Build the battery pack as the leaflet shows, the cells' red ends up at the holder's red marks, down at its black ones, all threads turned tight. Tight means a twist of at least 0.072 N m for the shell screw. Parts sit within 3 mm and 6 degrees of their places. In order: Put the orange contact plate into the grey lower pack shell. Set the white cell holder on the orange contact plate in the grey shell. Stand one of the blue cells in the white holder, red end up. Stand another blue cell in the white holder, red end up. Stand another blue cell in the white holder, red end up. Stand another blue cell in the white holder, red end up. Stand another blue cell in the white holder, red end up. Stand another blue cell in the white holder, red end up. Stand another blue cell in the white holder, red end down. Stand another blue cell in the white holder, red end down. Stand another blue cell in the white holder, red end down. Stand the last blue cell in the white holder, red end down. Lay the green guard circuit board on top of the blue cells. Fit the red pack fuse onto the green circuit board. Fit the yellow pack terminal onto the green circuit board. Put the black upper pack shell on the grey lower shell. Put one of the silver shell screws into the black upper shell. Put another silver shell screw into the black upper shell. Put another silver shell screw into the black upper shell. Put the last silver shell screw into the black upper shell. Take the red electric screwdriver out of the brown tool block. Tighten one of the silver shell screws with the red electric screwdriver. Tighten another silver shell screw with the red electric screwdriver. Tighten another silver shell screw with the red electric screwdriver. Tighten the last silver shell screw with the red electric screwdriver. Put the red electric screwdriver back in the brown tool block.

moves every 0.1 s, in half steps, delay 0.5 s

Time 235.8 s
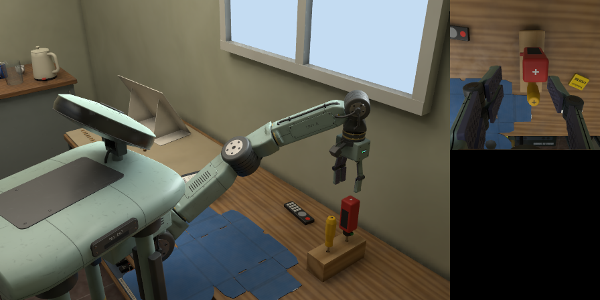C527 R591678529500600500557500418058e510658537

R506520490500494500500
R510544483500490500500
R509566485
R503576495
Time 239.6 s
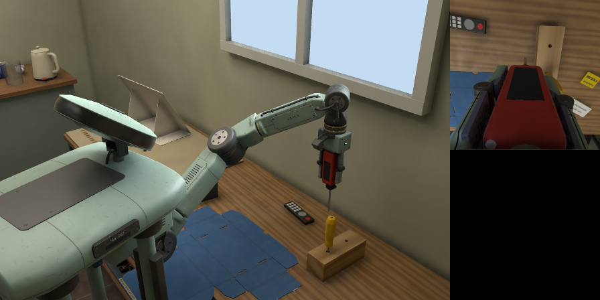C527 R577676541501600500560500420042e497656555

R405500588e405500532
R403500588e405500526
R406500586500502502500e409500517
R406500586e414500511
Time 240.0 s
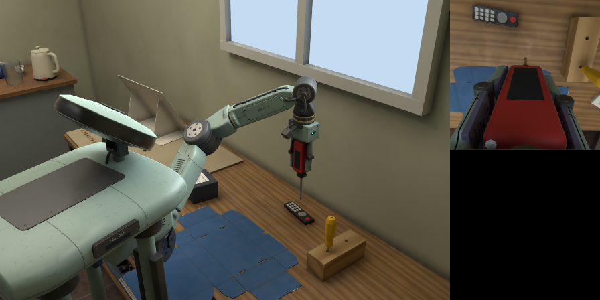C527 R557675558501600500559500420042e477656570

R413498580e425498505
R433498562e442498500
R452498545500502502500e462498497
R473500525e481498497
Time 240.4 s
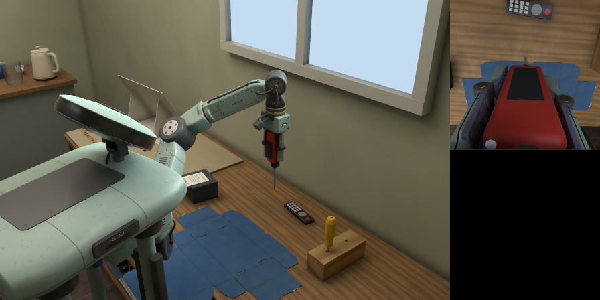C527 R537675576501600500559500419042e457656577

hold
hold
hold
B500501500
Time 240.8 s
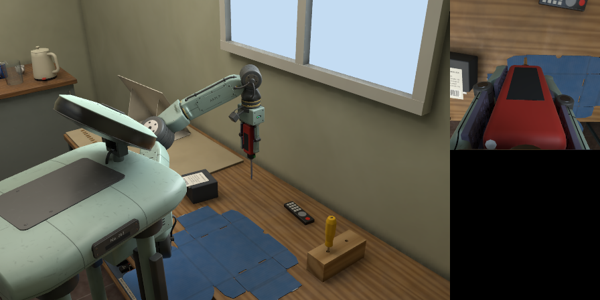C527 R519675592500600500558500418042e440657578

B500503500
B500505500
B500508500
B499510500
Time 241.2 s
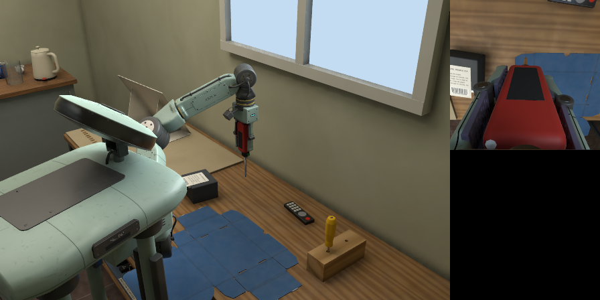C527 R516676595499600501557501418042e438656578

B499513500
B499516500
B499519500
B499521500
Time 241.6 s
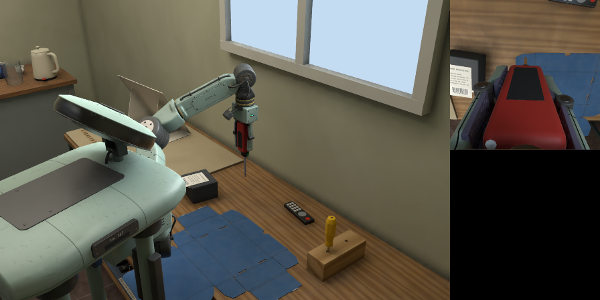C527 R515676596499600501557501418042e437656578

B499523500
B498525500
B498528500
B498531500
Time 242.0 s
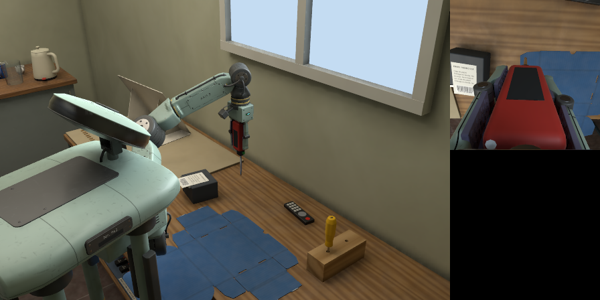C527 R511676599499600501557501418042e433656581

B498532500
B498534499
B498536499
B498538500
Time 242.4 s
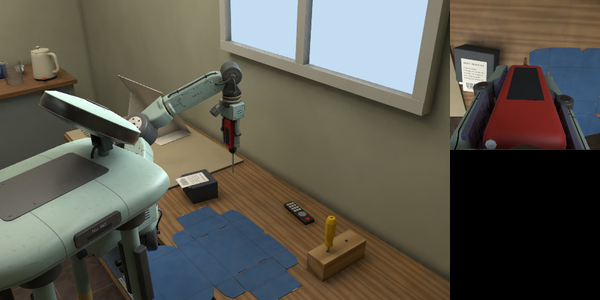C527 R503676604499600501557501418042e425656587

B498539500
B498541500
B498543500
B497544500
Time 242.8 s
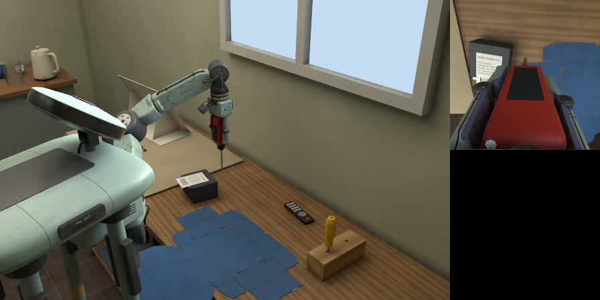C527 R492676612499600501557501418042e414656594

B497545500
B497546500
B498546500
B498546499
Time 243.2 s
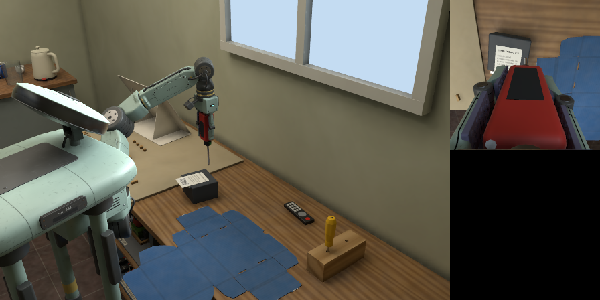C527 R479676621499600501557501418042e401656604

B497548499
B497549500
R498496500 B497548500
B497548500
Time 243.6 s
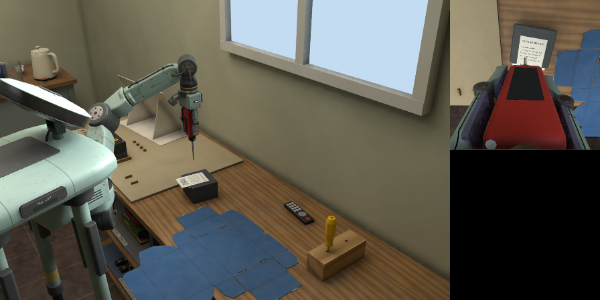C527 R464676632499600501557501418042e386656615

B497548499
B497548500
B498548500
B498546500
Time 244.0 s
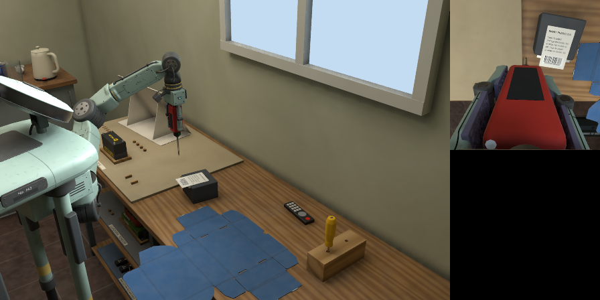C527 R448676643499600501557501418042e370656626

B497546500
B497546499
B497543500
B498543500
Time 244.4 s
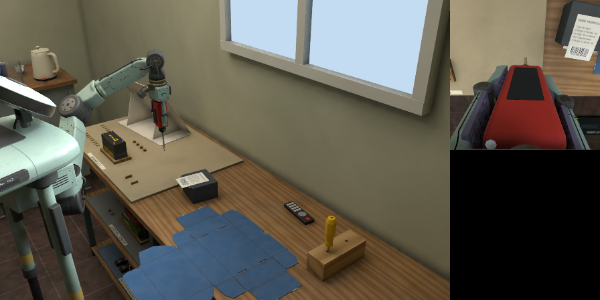C527 R432675655499600501557501418042e354656638

B498542500
B498541499
B498539500
B498536500
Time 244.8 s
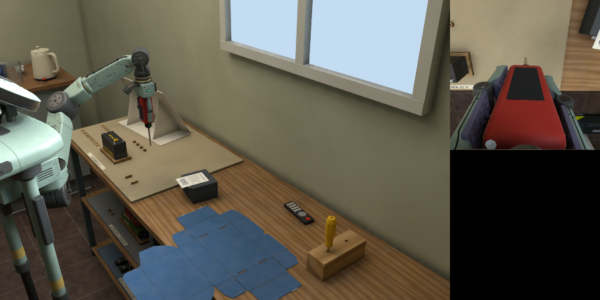C527 R416675666499600501557501418042e338656649

B498534500
B498533500
B498531500
B498529500
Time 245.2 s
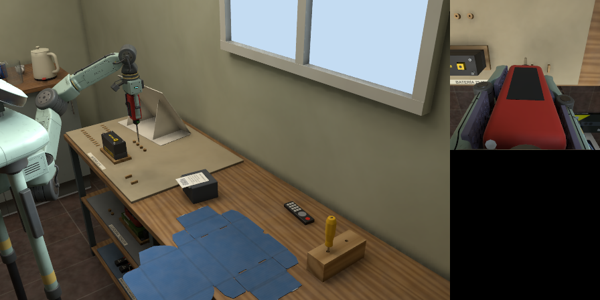C527 R402676676499600501557501418042e324656659

B498526499
B499524500
B499521500
B499520500
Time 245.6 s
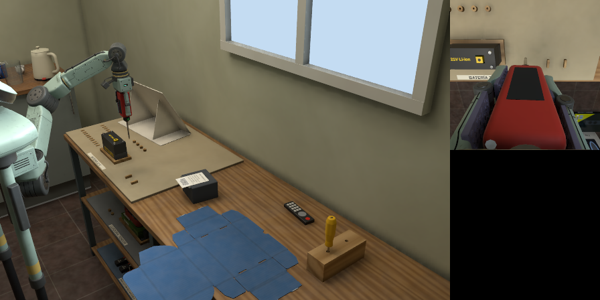C527 R390676685499600501557501418042e312656667

B499517500
B499514500
B499511500
B499508500
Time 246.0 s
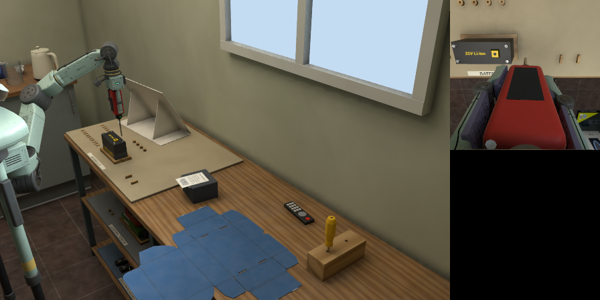C527 R381675691500600501557501418042e303656674

B500506500
hold
hold
hold
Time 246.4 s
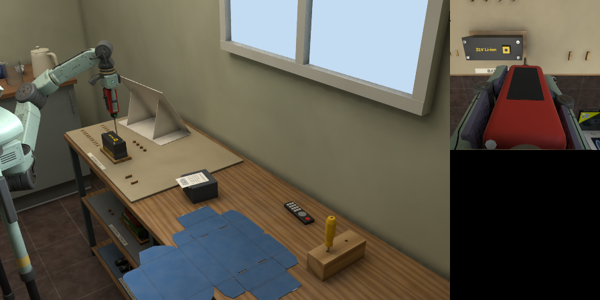C527 R375676695500600501557501418042e297656678

hold
hold
R496512501
R492524502500498500500
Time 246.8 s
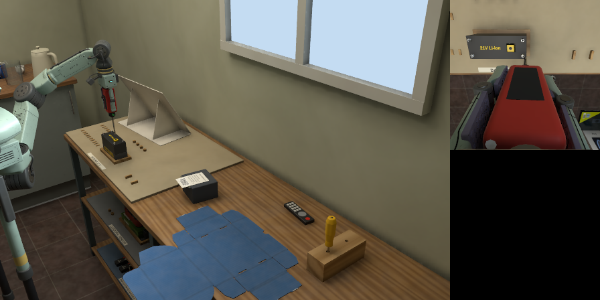C527 R373676697500600501557501418042e295656680

R493528504
R495524503
R498514500
hold
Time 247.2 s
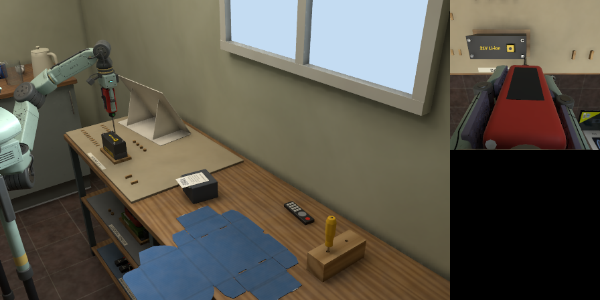C527 R373676697499600501557501418042e295656680

hold
hold
R493510498
R489522497
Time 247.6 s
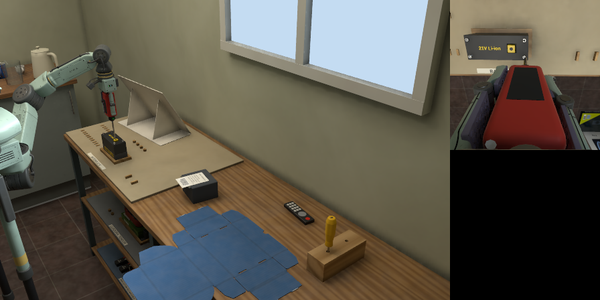C527 R372681697499600501557501418042e292659681

R489524499500500498500e478508503
R496516501
R500512500
R502512500
R502512500
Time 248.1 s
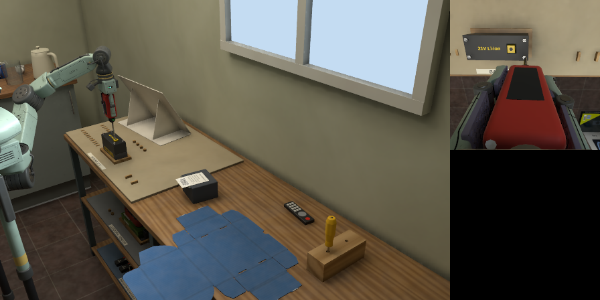C527 R372682697499600501557501418042e292660682

hold
hold
R500514502
hold
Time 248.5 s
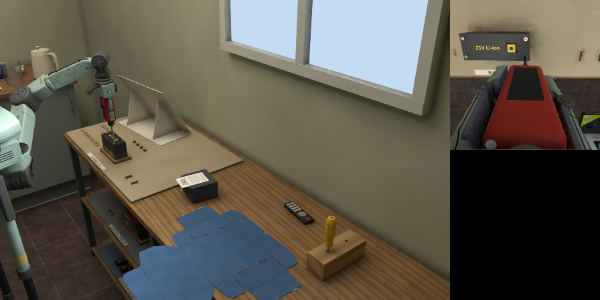C527 R370686697500600501557501418042e289661682

hold
R502514501
hold
R502516501
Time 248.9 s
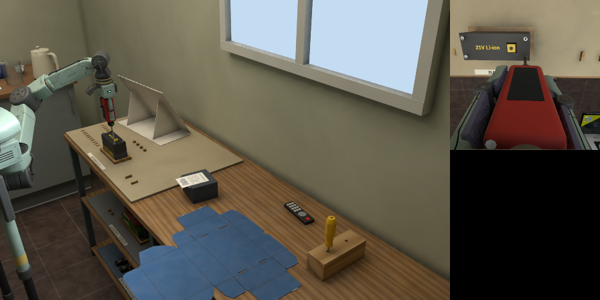C527 R370686697500600501557501418042e289661682

hold
hold
hold
R500516502
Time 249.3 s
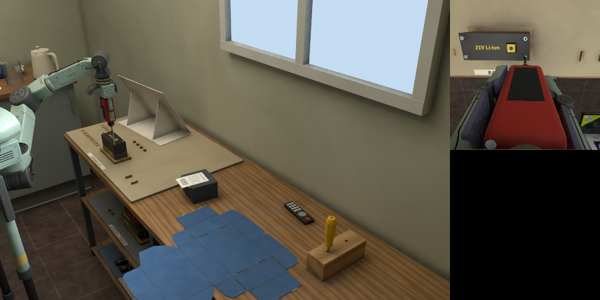C527 R370687697500600501557501418042e288662683

hold
hold
R502516501
hold
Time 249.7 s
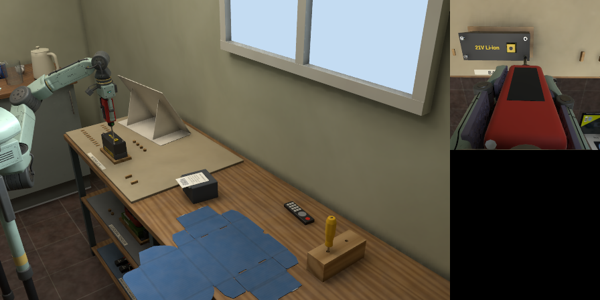C527 R370687697500600501557501418042e289662683

hold
hold
hold
hold
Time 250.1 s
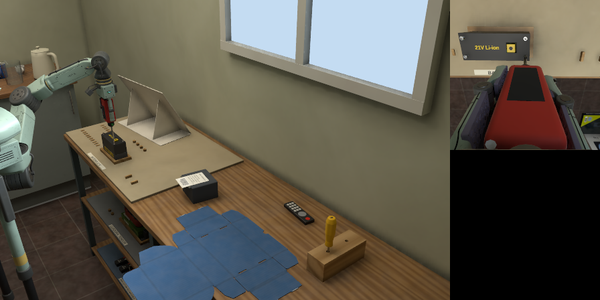C527 R370687697500600501557501418042e288662683

hold
hold
hold
hold
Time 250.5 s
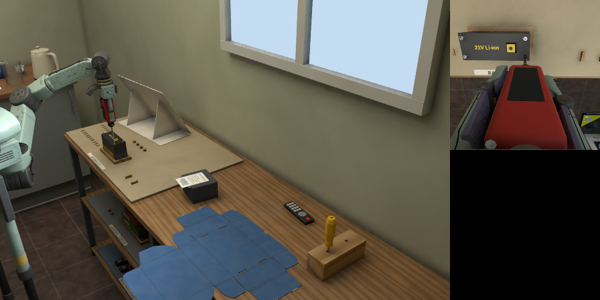C527 R370687697500600501557501418042e288662683

hold
hold
hold
hold
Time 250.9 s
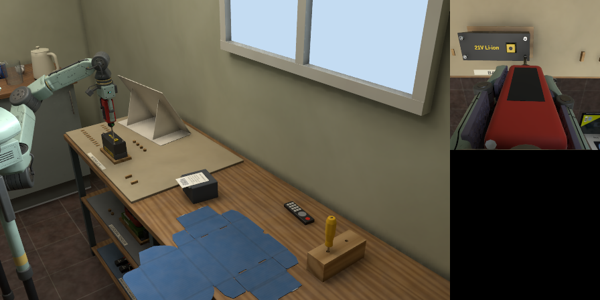C527 R370687697500600501557501418042e288662683

hold
hold
hold
hold
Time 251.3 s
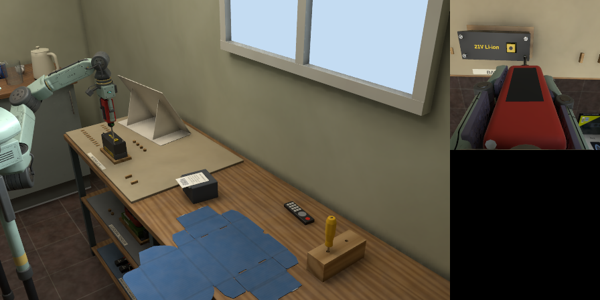C527 R370687697500600500559500420042e288662683

hold
hold
hold
R502508501500498500500
R502504501500494500500
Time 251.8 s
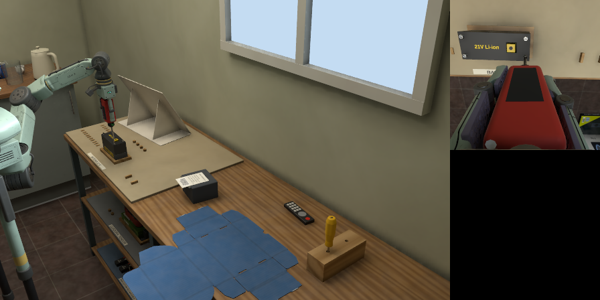C527 R370687697500600501559500419042e288662683

R500498502500494500500
R500492500
R500482500
R500474500
R500480498
hold
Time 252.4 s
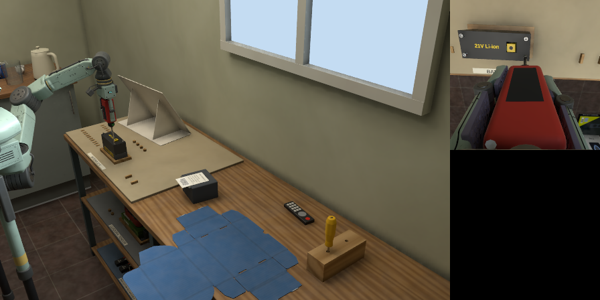C527 R370687697500600500561501421042e289662683

hold
hold
R507478504500502500500
R515462511e529482491
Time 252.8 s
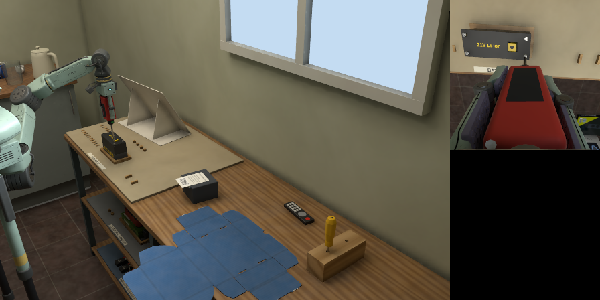C527 R370684697500600501561500421042e289661682

R530466519500504500500e543482491
R538486528500506500500e547494497
R535508524502506500500
R522524515502504500500
R510520508
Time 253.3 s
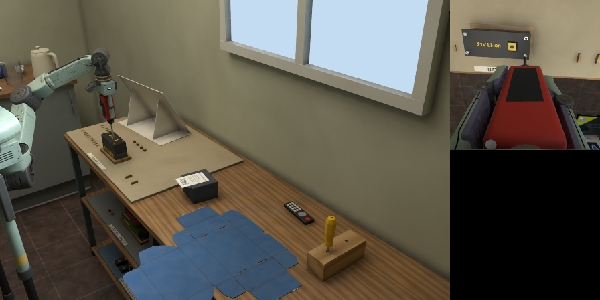C527 R371682697500600500561500421042e290660682

hold
hold
hold
R500512500498502500500
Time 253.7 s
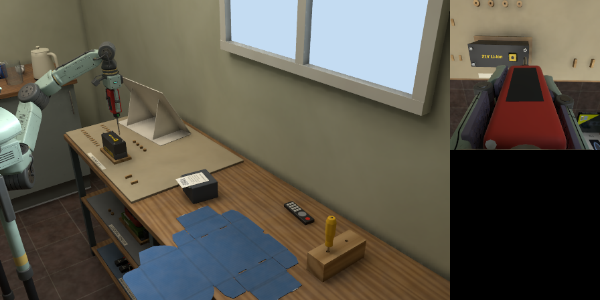C527 R377679702500600500558500419042e299658681

R500524500499502502500
R500526500
R500516500
R500512500
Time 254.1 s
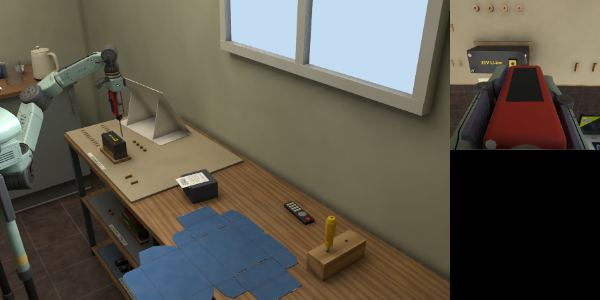C527 R379682703500600501558501418042e300660682

R500512500
R500514502498500500500
hold
R500516502
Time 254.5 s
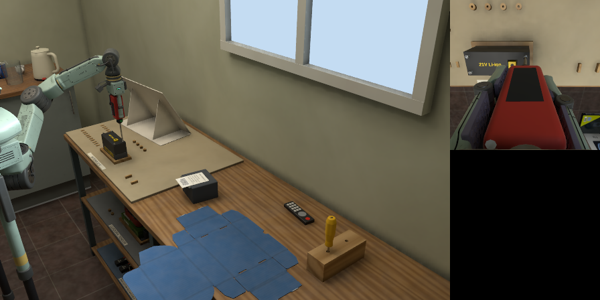C527 R379686703499600500557501418042e299662683

hold
hold
R500516502
hold
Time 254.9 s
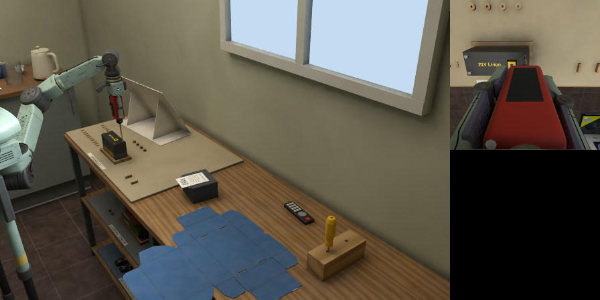C527 R379686703499600500557500418042e299662684

R500516502
hold
R500518502
hold
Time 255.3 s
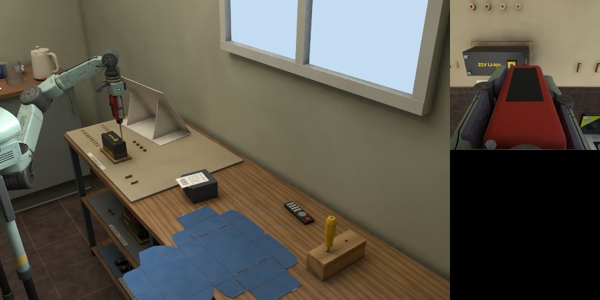C527 R379686703500600500557500418042e299662684

hold
R500518502
hold
hold
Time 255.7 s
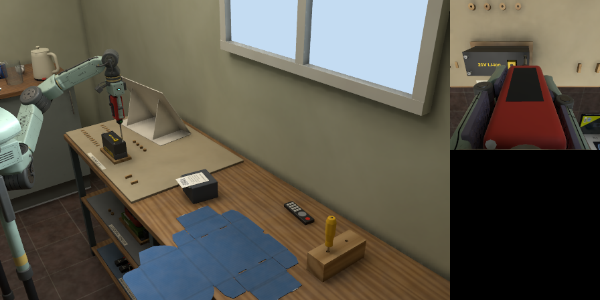C527 R379687703500600500557500418042e299662684

hold
hold
hold
hold
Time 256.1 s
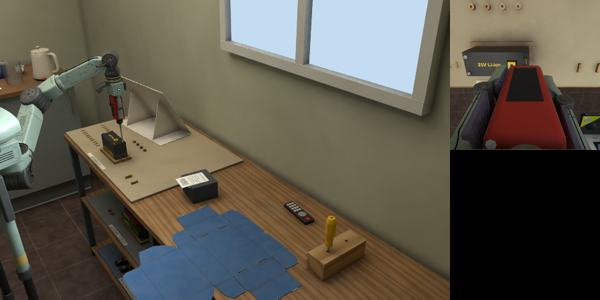C527 R379687703500600500557500418042e299663684

hold
hold
hold
hold
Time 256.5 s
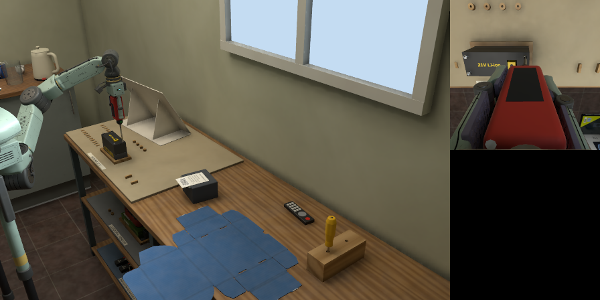C527 R379687703500600500557500418042e299663684

hold
hold
hold
hold
